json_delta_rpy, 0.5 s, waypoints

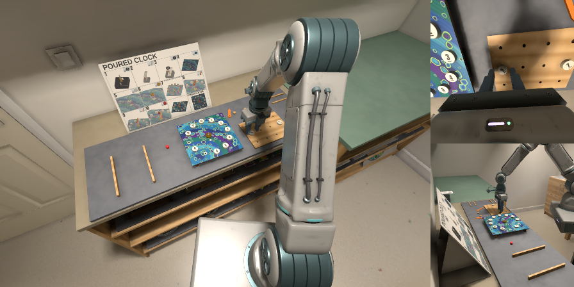R 558 35 51, -1 0 -100, 48 -88 -1, 34. Base. Camera -3 155 696, 59 4 -80, 7 -100 0

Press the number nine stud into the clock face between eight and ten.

{"arm": {"position": {"x": 0.8, "y": -0.2, "z": -12.8}, "rotation": {"roll": 0.0, "pitch": -0.1, "yaw": 0.2}}}
